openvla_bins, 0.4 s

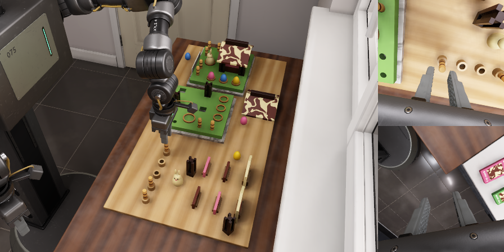R -397 226 881, -1 69 73, 77 47 -43, 40. L -73 33 1219, 0 68 73, -29 70 -65, 24. Camera 1006, 0 -69 -73

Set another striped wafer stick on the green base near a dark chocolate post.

128 128 128 128 128 128 92 127 130 129 128 128 128 57
